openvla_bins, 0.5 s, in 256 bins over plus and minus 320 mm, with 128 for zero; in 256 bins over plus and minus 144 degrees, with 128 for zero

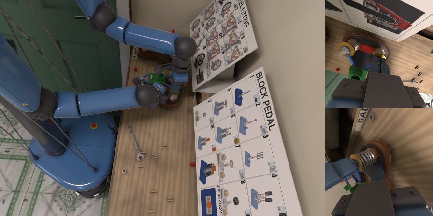R -1 -55 978, 26 -5 96, -47 87 18, 0. L 54 -85 933, -10 52 85, 12 85 -51, 12. Base. Camera 865, 11 -52 -85

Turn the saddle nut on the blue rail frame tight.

128 128 128 128 128 128 1 128 128 128 126 142 151 0 128 128 128
